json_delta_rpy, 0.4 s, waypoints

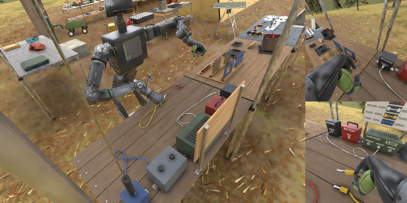R 411 -60 78, -4 47 -88, 100 8 0, 0, tips 17 36 106, 19 53 108, 7 45 63, -10 43 56, -22 42 51. L 457 336 269, 40 -24 -88, -51 -86 0, 10, tips 17 -29 106, 17 -65 108, 6 -44 74, -10 -40 66, -22 -40 59. Base. Camera 1023 -676 827, -58 50 -65, 72 69 -11

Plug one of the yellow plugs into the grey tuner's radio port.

{"right": {"position": {"x": 38.2, "y": -86.4, "z": -4.0}, "rotation": {"roll": 0.0, "pitch": -0.1, "yaw": -24.4}, "thumb": {"thumb_x": 0.3, "thumb_y": 4.7, "thumb_z": -2.6}, "index": {"index_x": 1.1, "index_y": -5.7, "index_z": -3.1}, "middle": {"middle_x": 0.0, "middle_y": 0.0, "middle_z": -0.1}, "ring": {"ring_x": -0.1, "ring_y": 0.4, "ring_z": -0.3}, "little": {"little_x": 0.6, "little_y": -0.9, "little_z": 0.8}}, "left": {"position": {"x": -0.1, "y": -0.1, "z": 0.0}, "thumb": {"thumb_x": 0.0, "thumb_y": 0.7, "thumb_z": 0.7}, "index": {"index_x": -0.3, "index_y": 0.2, "index_z": -0.4}, "middle": {"middle_x": -0.3, "middle_y": 0.0, "middle_z": 0.8}, "ring": {"ring_x": 0.0, "ring_y": 0.0, "ring_z": 0.2}, "little": {"little_x": 0.5, "little_y": 0.1, "little_z": -0.8}}, "base": {"forward": 0.0, "left": -0.1, "turn_left": 0.0}}
